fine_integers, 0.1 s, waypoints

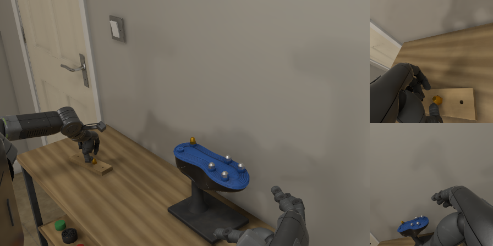R 461 -98 357, -21 95 -22, 93 27 25, 96, tips 15 -12 123, 21 106 124, 4 106 125, -13 107 122, -28 104 102. L 218 762 36, 0 0 -100, -40 -92 0, 16, tips 17 -26 106, 17 -69 108, 6 -43 74, -9 -40 66, -21 -39 59. Base. Camera 246 -622 785, 20 88 -43, 97 -24 -6
46086,-9842,35663,-10119,-16638,-11215,9600,1496,-1204,12306,2111,10565,12424,396,10633,12532,-1254,10669,12162,-2813,10437,10222,21758,76162,3579,-30717,6432,-21,1564,1735,-2562,10618,1716,-6904,10812,600,-4347,7394,-948,-4033,6594,-2141,-3908,5923,0,0,0

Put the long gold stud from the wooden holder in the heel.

46123,-9841,35643,-10123,-16620,-11234,9600,1492,-1200,12307,2112,10562,12425,393,10631,12533,-1256,10666,12164,-2815,10434,10224,21758,76168,1630,-30814,6387,27,1681,1727,-2565,10618,1714,-6904,10806,576,-4362,7382,-948,-4033,6604,-2083,-3791,5764,-61,-1,1
